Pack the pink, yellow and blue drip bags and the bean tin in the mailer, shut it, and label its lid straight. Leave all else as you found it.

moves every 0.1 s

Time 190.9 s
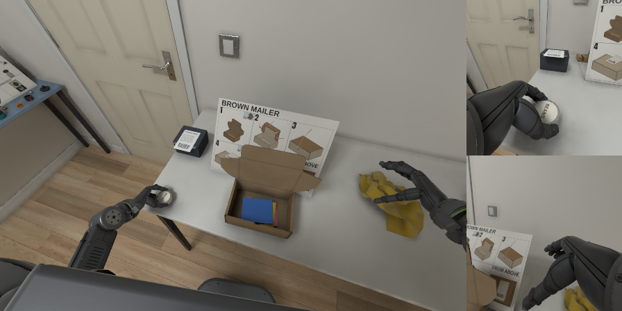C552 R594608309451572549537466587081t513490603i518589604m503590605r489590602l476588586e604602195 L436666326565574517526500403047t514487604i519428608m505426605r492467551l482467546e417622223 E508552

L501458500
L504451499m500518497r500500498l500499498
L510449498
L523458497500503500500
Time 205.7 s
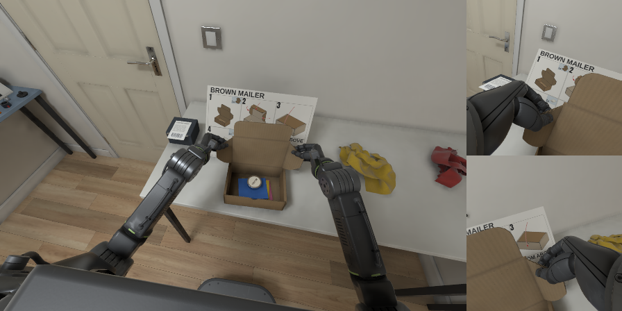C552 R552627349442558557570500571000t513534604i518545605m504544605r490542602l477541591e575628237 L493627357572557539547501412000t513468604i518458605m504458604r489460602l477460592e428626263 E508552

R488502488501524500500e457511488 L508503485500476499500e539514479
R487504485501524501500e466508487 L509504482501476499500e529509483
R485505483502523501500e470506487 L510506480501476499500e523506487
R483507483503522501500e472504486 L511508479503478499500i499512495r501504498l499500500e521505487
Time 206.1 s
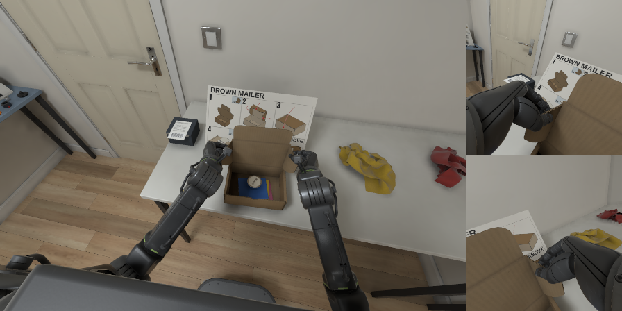C552 R549628345460556572587499549000t514534604i518546605m504544606r490542602l478540591e563631233 L494628352558556559570501429000t513468604i518457605m504458604r489460602l477461591e438630256 E508552

R482509482505519500500t501519492i498489496m500492496r500498499l499501500e476503484 L512510478504481498500e522505482
R483513481506514500500e487502481 L511513478506487498500e517505477
R486517480507508500500t500518492i499488495m500490495e499500478 L509516478507492498500e505503478
R489520480507503500500e510499477 L506519478507496499500t499483493m500504498l501500500e495502479
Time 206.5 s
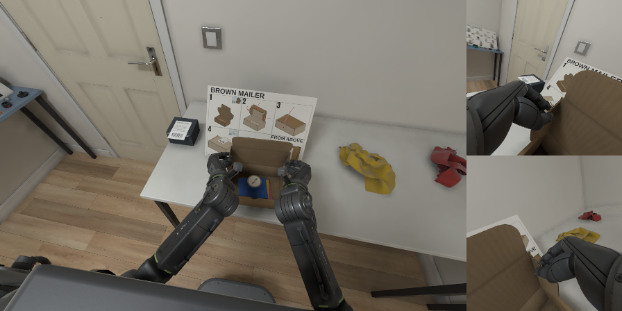C552 R546630339473551582594495534000t515535604i517547606m505546606r490541601l477541591e557632227 L496631346550550571580504441000t516468604i520455606m504458605r490462601l477460592e443631250 E508552

R491523481507500499500t499517493i500489496m499489494e517498478 L504522479507499499500
R492525482507499499500e520497481 L503525481507501499500t498483493i496515494r500499500
R493527484507498499500e515497482 L503527483507501499500
R494528486507498500500e507497482 L502527485507502499500
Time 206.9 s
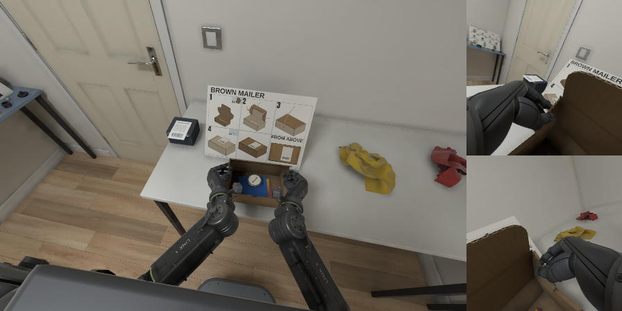C552 R544637332475543587594491532000t515535604i518549606m502545606r490541601l477541591e563631219 L495637339549542576582508443000t516468604i523454607m503458605r490462601l478460592e439631242 E508552

R495529487507498500500e502497484 L502527486507502499500t497484493i493517493
R497529488508499499500t498516493i499486495 L500528488508502499500
R498528490508499499500 L499527490508501499500
R499521494505498499500 L500521494506501500500
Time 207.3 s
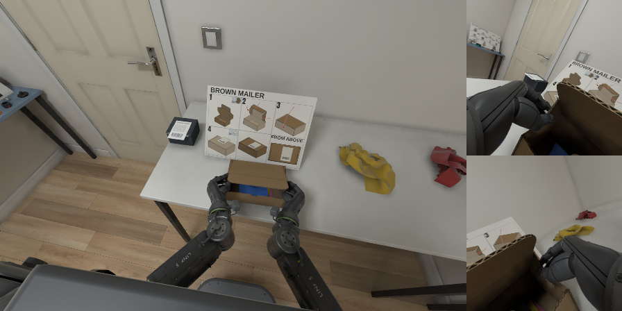C552 R544647328476533591594486530000t514535604i517549606m502545606r490541601l477541591e563630214 L495647335550532580582513444000t513469604i520456606m503458604r490461601l478460592e437631238 E508552

R498512498502498500500t498516493i499484494 Lt500482492m500502498
hold
Rm502489494l496501501 L501503500
R498503501
Rt499513495i501488495m502492496l497501501 Lt501486495i497512495m500501500
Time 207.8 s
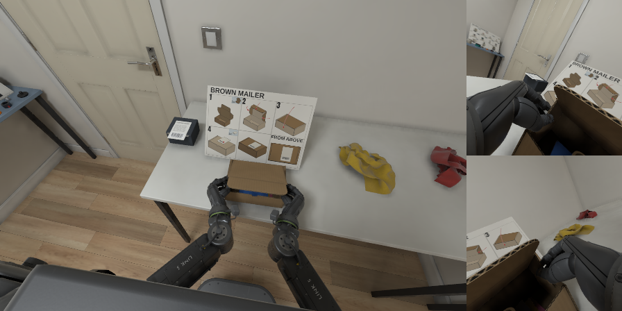C552 R544648327475532592594485531000t513535604i515548606m501545606r490541601l480541591e564630213 L495648334550531581582515444000t513469604i520456606m503459603r490461601l478460592e436631237 E508552

Rt500505499i501496499m501497499l499500500 L501502500t500495499i499504499
R498503500t501500500i500501500m500501500r500501500l500501500 Lt500501500i500499500m500499500
Rt500499500i499501500m500502500r500502500l499502500 Lt500501500i500499500m500498500r500498500l499498500
Rt500498500i499501500m500502500r500503500 Lt500502500i500499501m500498500r500497500l500499500
Rt500497500i499501500m500502500r500503500l499502500 Lt500502500i500497501m500497500r500497500l500498500
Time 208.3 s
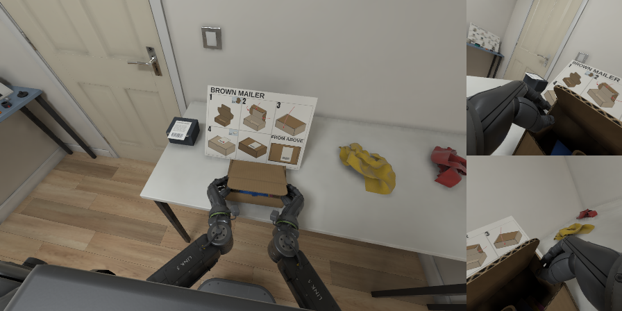C552 R544648327475532591594485531004t513533605i515551606m502548606r490542601l481543591e564630213 L495648334550531581581515444004t513472605i520454607m503457604r490460601l479459592e436631237 E508552

R499501501t500494499i500504499m500506499r500507500l496510501 Lt500505499i500494499m500494500r500492501l499494500
Rt500489499i501509498m501511499r500510500l495515501 Lt500510500i499489498m500488501r500486501l498479501
Rt500486500i501515498m501516499r500513501l496518501 Lt499514500i497480496m500484501r500484501l498478500
Ri502510499m501510500r500510501l500511500 Lt499510500i498487498m500487501l500486500
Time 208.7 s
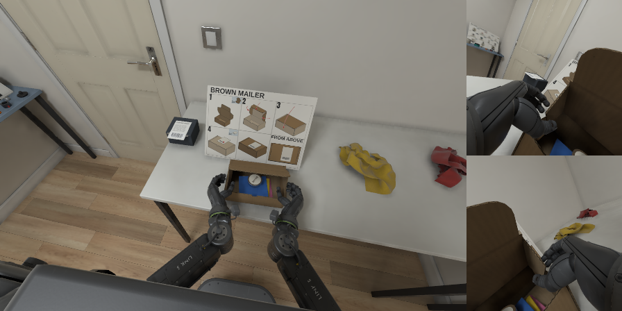C552 R543649327474532591594486532030t513520604i516564605m502562605r490555602l477560592e564630213 L495649334550532580581515443031t513483604i518438604m503442605r490444602l477439592e436631237 E508552

Ri502503500m501504500r500510501l500507500 Lt500504500i499495500r500491500l500494499
Ri501498501 Lt500499500
Li500502501
Rt500499500 Lt500499500
R500499498i500499500 L500499498
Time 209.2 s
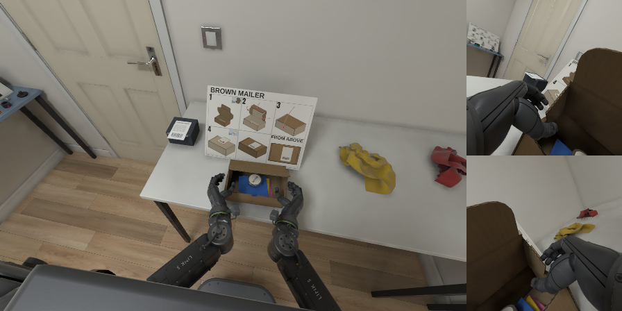C552 R543649327474532591594486532034t513517605i517563605m503563605r490563602l477564592e564630213 L495649334550532580581515443034t513484604i518437605m503438605r490437602l477435592e436631237 E508552

R500499497 L499499497
R500498495 L499498495
R501496489 L495496490
R504493483 L491493484
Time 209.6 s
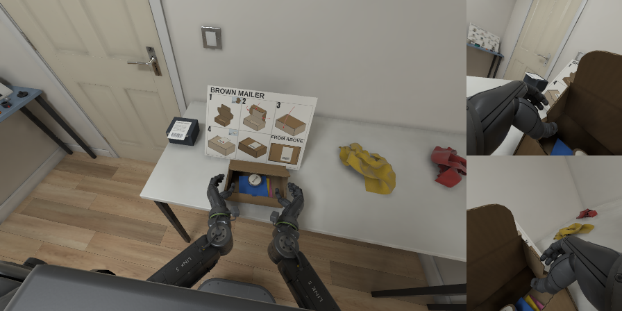C552 R543648325474532591594486532034t513516604i517563605m503563605r490563602l477564592e564629211 L494648332550532580581515443034t513484604i518437605m503438605r490437602l477435592e436631236 E508552

R507491477 L487491480
R511488475 L483488479
R519483472 L474483478
R525479471 L467479479
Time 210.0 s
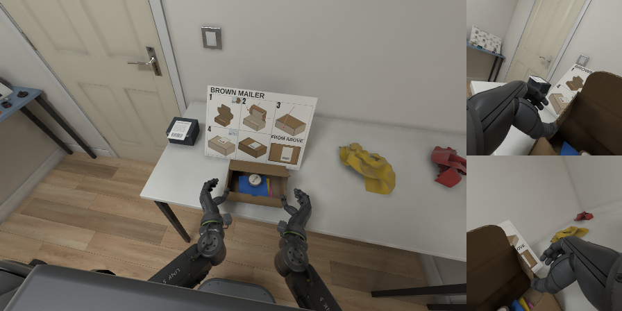C552 R546645318474533591594486532034t513516604i517563605m503563605r490563602l477564592e568626203 L490645326550532580581515443034t513484604i518437605m503438605r490437602l477435592e429628230 E508552

R520483478 L474483485
R510490489
hold
hold
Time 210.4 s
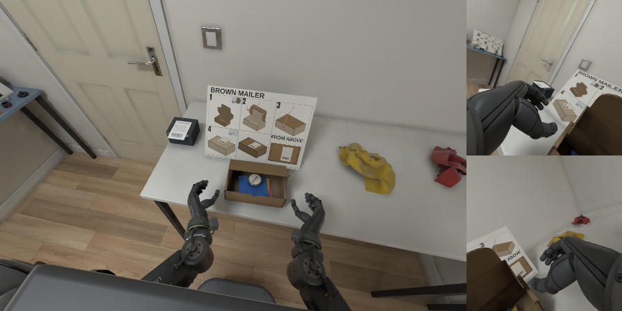C552 R552640312474532591594486532034t513516604i517563605m503563605r490563602l477564592e573623198 L482640322550532580581515443034t513484604i518437605m503438605r490437602l477435592e422625226 E508552

hold
hold
R500500499
R503499502498497499500t500505500i500495500m500495500r500495500l500495500 L502497498501502502500
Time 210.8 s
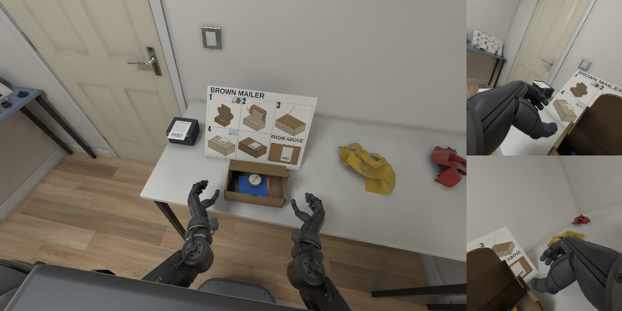C552 R552640312474532591594486532034t513516604i517563605m503563605r490563602l477564592e573623198 L482640322550532580581515443034t513484604i518437605m503438605r490437602l477435592e423625226 E508552

R507498507495490498500e528494508 L507493496502505507500e493498504
R510496512493484497500t500505500i500495500m500495500r500495500l500495500e544489514 L512490493503508511500
R512496515491481497500t500504500i500495500m500495500r500495500l500495500e553483519 L515488492504510513500
R512495515491480496500t500504500i500495500m500495500r500495500l500495500e556479524 L515488492505510514500
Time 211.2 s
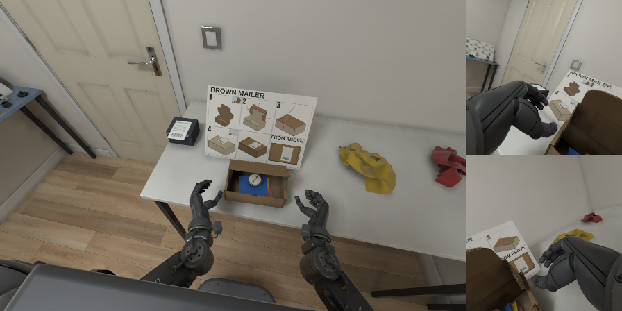C552 R554639315464538585589486544023t513521604i517557605m503558605r490557602l477559592e585620202 L485638320552534578576523439034t513484604i518437605m503438605r490437602l477435592e420625227 E508552

R512495515491480496500t500504500i500495500m500495500r500495500l500495500 L515487492505510514500
R511494515491480496500t500504500i500495500m500495500r500495500l500495500 L514488491505510514500
R511495515490480496500t500504500i500495500m500495500r500495500l500495500 L514488491505511513500
R511495515490480496500t500505500i500494500m500495500r500495500l500495500 L514487491505511513500
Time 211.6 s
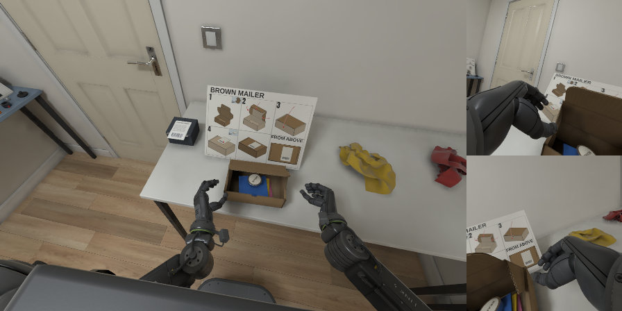C552 R558638320447549570575488565012t513526605i517551606m503551605r490551602l477552592e604610212 L490634317555539574563538432034t513484604i518437605m503438605r490437602l477435592e417624229 E508552

R511495515490480496500t499505500i500494500m500495500r500495500l500495500 L515487492505511513500
R511495516490480496500t499505500i500494500m500495500r500495500l500495500 L515487492505510514500
R510496518490480496500t500505500i500495500m500495500r500495500l500495500 L515487491505510514500
R508496522489480497500t500505500m500496500 L514487491504510513500
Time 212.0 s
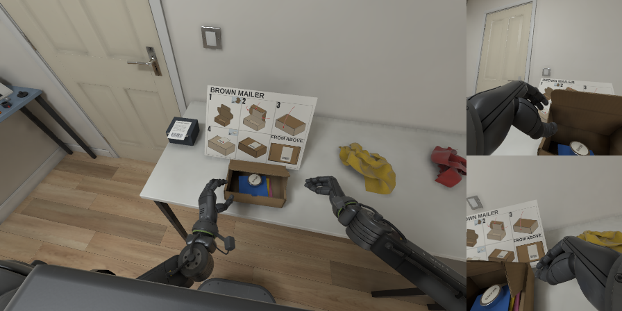C552 R561637325434559546554495584000t512532605i517543606m503544605r490544602l477545592e617596225 L496629314557545568544553428034t513484604i518437605m503438605r490437602l477435592e416624231 E508552

R506497526488482497500t501504499i500496499m500499500 L514487491504511513500
R504497531486484498500t502517493i499490496m500496498 L514487491505511513500
R501498535484485498500t504530483i498482491m501492495 L514488491505511513500
R499498540482486498500t503523489i499486494m501494497 L515487491505511513500e495498515
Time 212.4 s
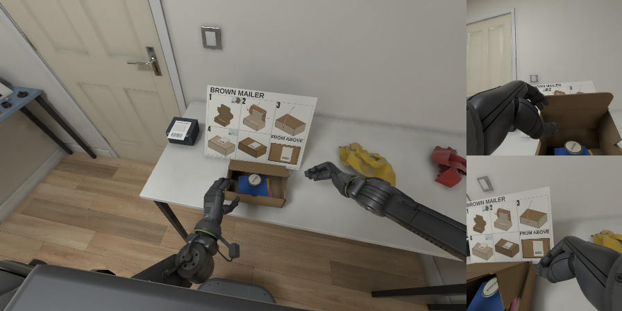C552 R562637335428566522536508593000t512538603i517542605m503541605r490542602l477544592e622583243 L501625311558551564525563426034t513484604i518437605m503438605r490437602l477435592e414623233 E508552

R496499544481487498500t502511495i500492497m500497499 L514487491505511514500e495499517
R492499545481487498500t501501499i500497499m499499500 L515487492505511514500e497499518
R487499544482487498500t501499500i501498499m499500500 L515488492504510514500e499501519
R478501539485488499500 L516488495504509512500
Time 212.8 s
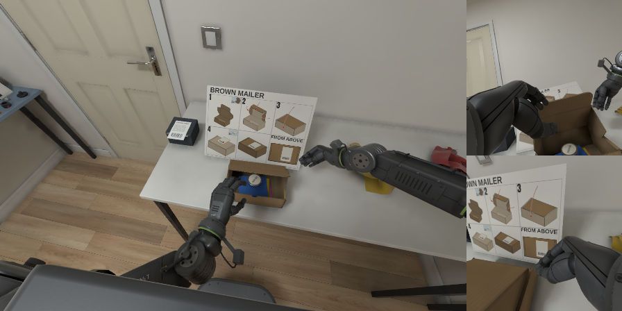C552 R561638348428570498523526594000t512537603i519542606m503542605r490542602l477544592e616576265 L506621308556557560507569428034t513484604i518437605m503438605r490437602l477435592e413623239 E508552

R469506533490492500500 L517489498504508510500
R459511527495496500500 L519489503503507508500
R451516522e463509534 L521489507502505506500
R447519517m501499499 L522490510
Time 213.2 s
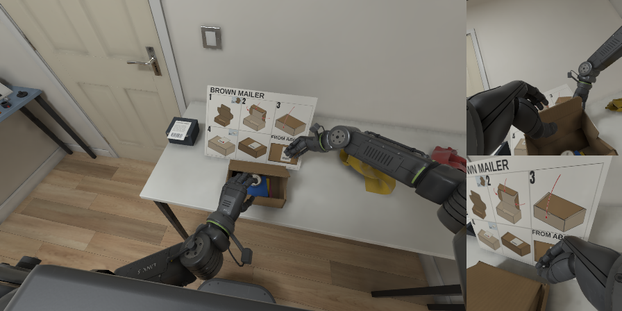C552 R548642360429568483514538592000t512537603i519543605m503542605r490542602l477544592e603580279 L514617308554562557491572431034t513484604i518437605m503438605r490437602l477435592e417625246 E508552

R447521513 L523491513500502501500
R453523508 L524492516
R462525502m500499500 L525492518
R474522499 L521493515
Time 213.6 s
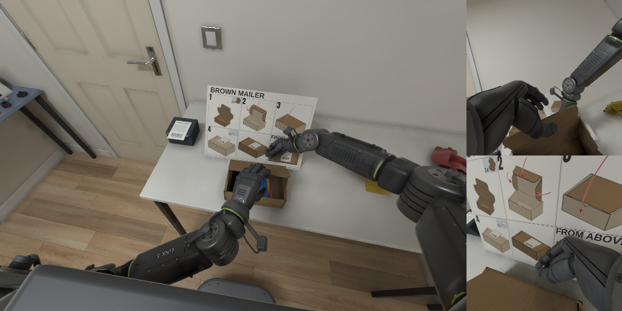C552 R533649364429569483514538591000t512536603i519543605m504542605r490542602l477544592e592584286 L521615313554562556489572431034t513484604i518437605m503438605r490437602l477435592e427628253 E508552

R486513498 L512495509
L505498503
hold
hold
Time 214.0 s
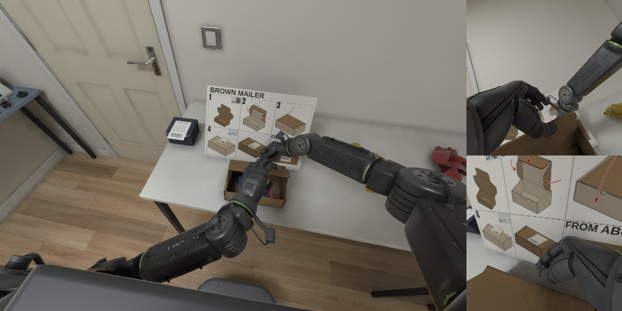C552 R528653363429569483515537592000t512536603i519543605m503542605r490542602l477544592e589586287 L525614316554562556489572431034t513484604i518437605m503438605r490437602l477435592e430628255 E508552

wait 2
L499500499
R500499498
hold
L499500499
hold
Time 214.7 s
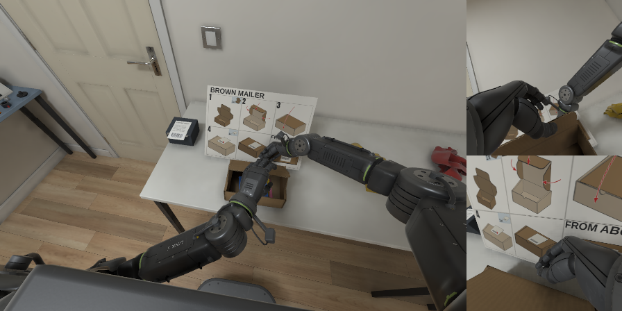C552 R528653363429569483515537592000t512536603i519543605m503542605r490542602l477544592e589586287 L525614317554562556489572431034t513484604i518437605m503438605r490437602l477435592e430628256 E508552

hold
R498499496 L500504502t500495500i500505500m500504500r500505500l500505500
R497499493500499500500 L501509505501499500500e500499503
R498499492i499497499 L501512509i500505500m500505500r500505500l500505500e501499504
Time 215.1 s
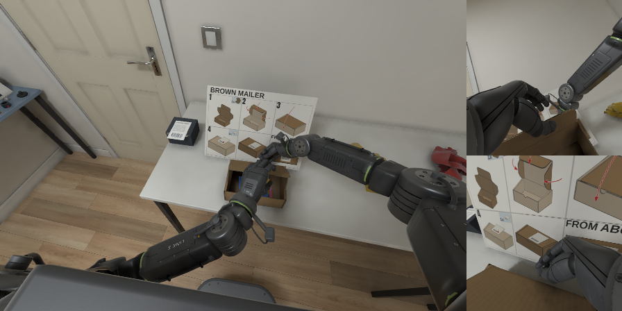C552 R528653362429569483514537592000t512536603i519543605m503542605r490542602l477544592e590586287 L526616318554562557490572431026t513480604i518442605m503441605r490442602l477440592e430628256 E508552

R498499493 L501512510t500496500i500505500m500505500r500504500l500505500
R499499494 L501511510i500505500m500504500r500504500l500505500
R499499494 L501509508t500496500i500505500m500505500r500504500l500505500
R499499495 L501506506t500496500i500505500m500505500r500504500l500505500
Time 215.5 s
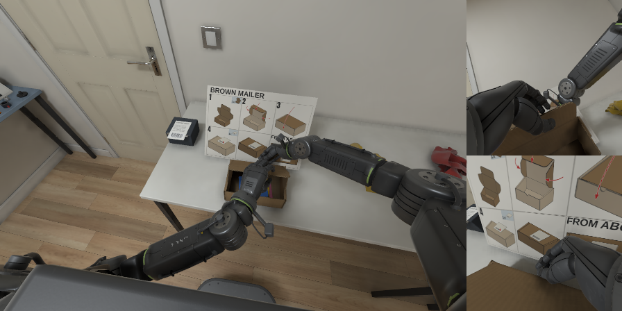C552 R528653360429569483514537592000t512536603i519543605m503542605r490542602l477544592e591586286 L526620321554562557490572432016t513476604i518447605m503447605r490447602l477446592e430628256 E508552

L501504504t500496500i500505500m500505500r499504500l500505500
Lt500496500i500505500m500505500r500504500l500505500
R499499498 Lt500496500i500505500m500505500r500505500l500505500
L499500499t500496500i500505500m500505500r500505500l500505500
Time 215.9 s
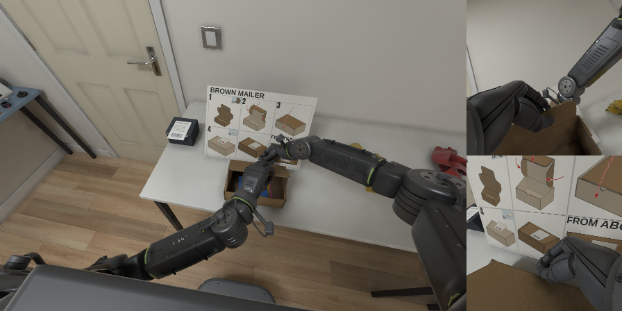C552 R528653360429569483514537592000t512536603i519543605m503542605r490542602l477544592e591586286 L526621322554562557490572432005t513471604i518454606m503453605r490452602l477452592e431628257 E508552

Lt500496500i500506500m500505500r500505500l500505500
Lt500495500m500504500r500505500
Rr500499499 Lt500495500i500502500m500501500
R499499498 L499503496505499500500t500495498i499504498m501501499r500506500l500505500
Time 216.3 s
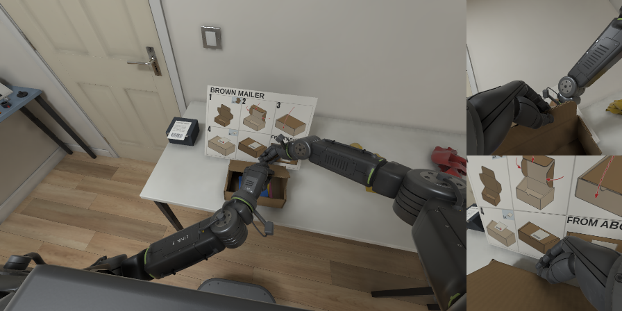C552 R528653360429569483514537592000t512536603i519543605m503542605r490542602l477544592e591586286 L526621322554562557490572432000t513469605i518456606m503456606r489456603l477456592e431628257 E508552

R499499497 L499506494511498499500t501489495i499507497m501503498r500502499
R499499496 L498510492515498499500t501485493i499509496m500505497r501504498l501502499
Rr500499500 L498511491517498499500i499507497m500503498l501502499e500503483
Rr500499500 L499511493517498499500m500502499r500502499
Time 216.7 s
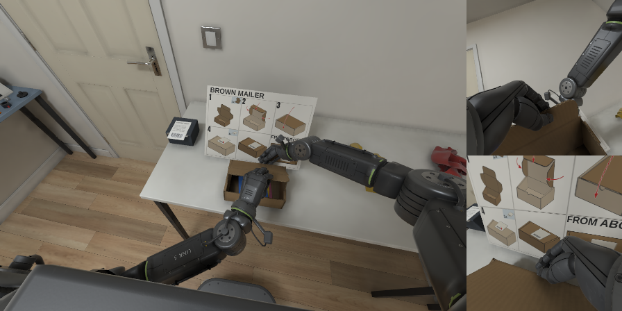C552 R527653359429569483514537592000t512536603i519543605m503542605r489544603l477544592e592585286 L526623320553550569492583445000t513468604i517457605m503457604r490458602l476458592e431629251 E508552

L500511495518498499500t501486495r500502499l501502499
L500510498518498498500l502502499
L500511500518497498500i500508497m500503499
Ri499496499 L501511502517497498500
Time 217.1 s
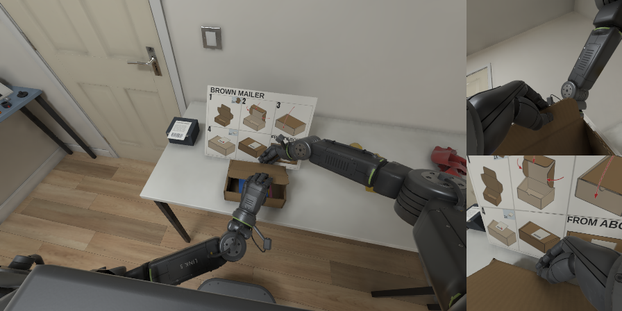C552 R528653360429569483514537592000t512536603i519543606m503542605r489545603l477545592e592586286 L526625320551533579494593464000t515467604i518456606m503457605r489457602l477457592e431629252 E508552

L501511504517497498500
L501511505516498498500t498489496i499510496m501504498r501503499
Ri500496499l500498499 L501512507516498498500
L501512509514497498500t499489496l500502499
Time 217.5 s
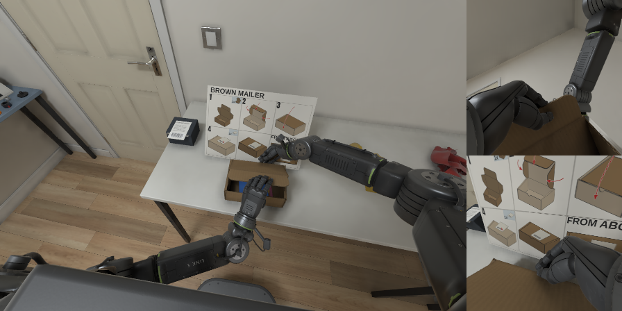C552 R528653360430569483514537592000t511536603i519542605m503543606r489546604l477545592e592586287 L526628321550516585497599484000t515466603i519455606m504456605r490457603l478457592e433629257 E508552

L502512510513497498500
L502512511512497498500
Rt501507497i499495498m500496498r501495498 L502512512512497498500
Rt502513494i498491496m500494497 L502511513512497497500
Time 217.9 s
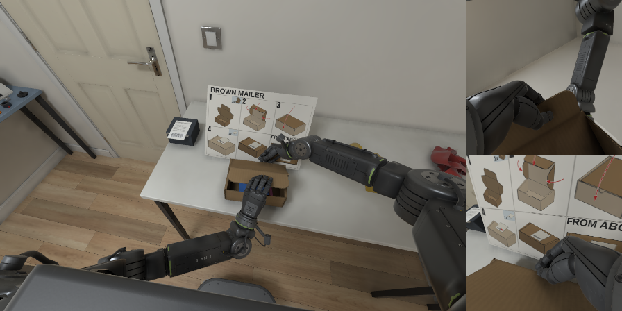C552 R528652360430569483514536592000t511537603i519541605m503544606r489547604l477546592e592586286 L526630323547501588500600499000t516465603i519455606m504455605r489456603l477455592e438629262 E508552

Rt502512495 L502511513511498498500
Rt503511496m501493497 L502508512
R499502496 L501504508503499499500
Lt500486495i498508497m500505498l500501500
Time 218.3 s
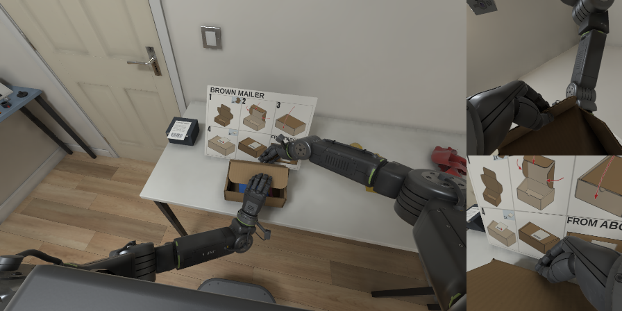C552 R528653360429569483514537592000t511540602i519539604m503543606r490545603l477545592e592585286 L527632325545493589501600508000t515468604i518457606m504455606r489455604l477457592e442628265 E508552

Rr500496498
hold
hold
Rt502506498i498495498m500496498 L500502505
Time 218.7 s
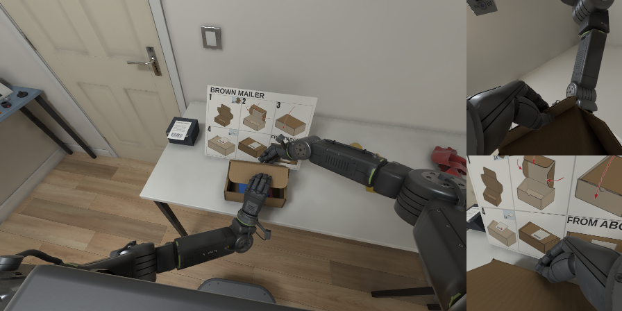C552 R528653360429569483514537592000t511540602i519539604m503543606r489545603l477545592e592585286 L527632325545493589501600508000t514467604i517456606m504455606r489454604l477456593e443628265 E508552

Rt501499501i499499500m500498499r501497499l500499500 L501503507
Rt501499500 L501503509
L501503509
Rt502505498i499494498m500496498l500498499 L501503508
